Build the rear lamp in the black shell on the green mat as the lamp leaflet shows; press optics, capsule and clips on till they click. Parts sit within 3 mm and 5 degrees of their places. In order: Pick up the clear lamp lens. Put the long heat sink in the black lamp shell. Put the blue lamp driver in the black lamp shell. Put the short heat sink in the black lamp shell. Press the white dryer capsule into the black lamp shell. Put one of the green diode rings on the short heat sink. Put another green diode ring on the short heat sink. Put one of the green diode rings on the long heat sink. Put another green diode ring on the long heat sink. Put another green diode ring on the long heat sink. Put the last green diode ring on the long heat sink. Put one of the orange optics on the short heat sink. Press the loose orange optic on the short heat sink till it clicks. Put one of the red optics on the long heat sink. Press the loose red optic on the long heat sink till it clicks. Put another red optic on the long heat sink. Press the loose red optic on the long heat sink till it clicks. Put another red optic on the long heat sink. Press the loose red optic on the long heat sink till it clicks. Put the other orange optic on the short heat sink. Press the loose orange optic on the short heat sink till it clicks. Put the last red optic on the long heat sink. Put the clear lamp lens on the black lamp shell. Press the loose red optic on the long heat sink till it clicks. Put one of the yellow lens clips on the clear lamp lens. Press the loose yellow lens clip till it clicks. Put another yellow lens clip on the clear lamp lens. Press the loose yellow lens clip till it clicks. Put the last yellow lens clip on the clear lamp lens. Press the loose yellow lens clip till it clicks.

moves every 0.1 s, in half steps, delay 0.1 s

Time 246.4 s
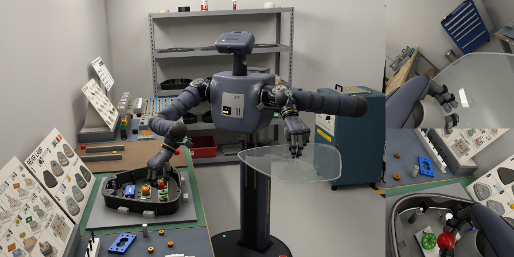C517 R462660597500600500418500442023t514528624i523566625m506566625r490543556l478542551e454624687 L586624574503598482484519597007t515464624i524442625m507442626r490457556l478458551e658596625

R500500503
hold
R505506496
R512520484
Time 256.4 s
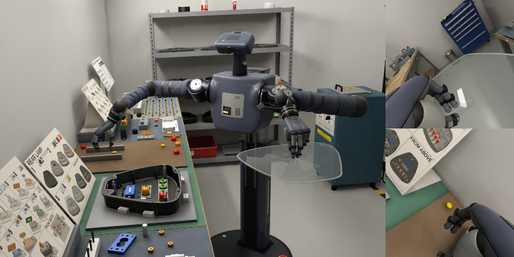C517 R379658709500600500409500459040t515519624i524574625m506574625r490540566l478539559e436598792 L586624574503598482484519597007t516464624i524442625m507443626r490457556l478458551e658596625

R435504590500506500500
R435506590500504500500
R433506590500504500500
R433506590500506500500
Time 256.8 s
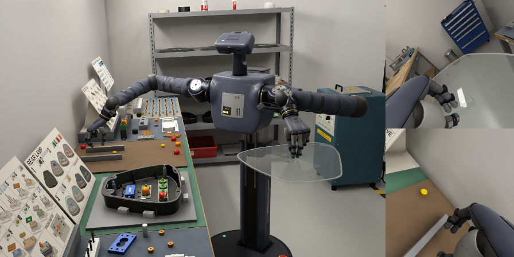C517 R364659729501600500407501462040t515519624i524574625m506574625r490540566l478539559e439592796 L586624574503598482484519597007t516464624i524442625m507443626r490457556l478458551e658596625

R435506590
R435504590501504502500
R434504592 Lt501480493i499509497m499510495
R435506590
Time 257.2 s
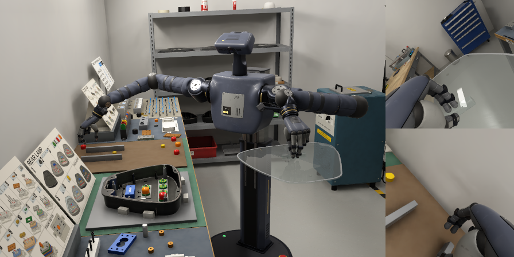C517 R348660751501600500406501465040t515519624i524574625m506574625r490540566l478539559e439593796 L586624574503598482484519597007t516464624i524442626m507443626r490457556l478458551e658596625

R437506586
R443506578
R453504568
R462502554
